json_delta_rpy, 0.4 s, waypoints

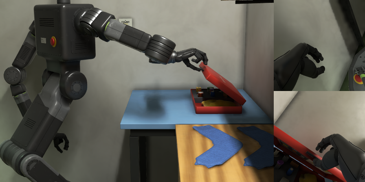R 484 -400 987, 60 -42 -68, 56 -39 73, 27, tips 15 26 125, 23 67 126, 6 67 125, -10 40 66, -21 39 60. L 71 254 488, 28 5 -96, -95 -16 -28, 16, tips 15 -31 124, 23 -62 125, 7 -63 125, -10 -40 66, -21 -39 59. Base. Camera -880 -1613 1274, 61 76 -22, 78 -63 -2

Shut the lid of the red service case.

{"right": {"position": {"x": -2.3, "y": 6.4, "z": -23.7}, "rotation": {"roll": 3.5, "pitch": 5.2, "yaw": 0.1}, "grip": 0.37, "thumb": {"thumb_x": -0.6, "thumb_y": -6.0, "thumb_z": -0.3}, "index": {"index_x": 0.0, "index_y": 5.6, "index_z": 0.0}, "middle": {"middle_x": 0.0, "middle_y": 5.6, "middle_z": 0.0}, "ring": {"ring_x": -0.1, "ring_y": -0.2, "ring_z": -0.3}, "little": {"little_x": 0.0, "little_y": 0.0, "little_z": -0.2}}, "left": {"position": {"x": 0.4, "y": 0.4, "z": 0.0}, "thumb": {"thumb_x": 0.5, "thumb_y": 0.1, "thumb_z": 0.8}, "index": {"index_x": 0.0, "index_y": -0.1, "index_z": -0.7}, "middle": {"middle_x": 0.0, "middle_y": -0.6, "middle_z": 0.4}, "ring": {"ring_x": -0.1, "ring_y": 0.1, "ring_z": -0.3}, "little": {"little_x": -0.5, "little_y": 0.0, "little_z": 0.1}}}
